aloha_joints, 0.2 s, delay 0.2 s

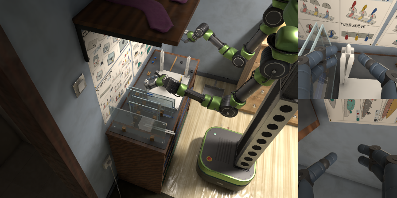R joints 16 8 106 -7 -83 -1, 657 -413 1048, 88 -33 -33, 35 1 94, 36, tips 0 -27 145, 12 26 146, -12 26 146. L joints -1 10 92 52 -53 53, 723 139 1013, 88 -1 -47, -1 -100 0, 35, tips 0 27 146, 12 -25 146, -12 -25 146. Torso joints 708. Base. Camera 323 1136 2105, 24 -60 -76, -93 -36 0
[-0.021, 0.173, 1.604, 0.912, -0.931, 0.925, 0.28, 0.000, 0.027, 0.146, 0.012, -0.025, 0.146, -0.012, -0.025, 0.146, 0.284, 0.141, 1.850, -0.123, -1.456, -0.020, 0.29, 0.000, -0.027, 0.145, 0.012, 0.026, 0.146, -0.012, 0.026, 0.146, 0.708, 0.000, 0.000, 0.000]

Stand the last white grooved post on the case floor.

[-0.021, 0.124, 1.695, 0.888, -0.957, 0.966, 0.29, 0.000, 0.027, 0.146, 0.012, -0.026, 0.146, -0.012, -0.026, 0.146, 0.284, 0.140, 1.852, -0.123, -1.456, -0.020, 0.29, 0.000, -0.027, 0.145, 0.012, 0.027, 0.146, -0.012, 0.027, 0.146, 0.708, 0.000, 0.000, 0.000]
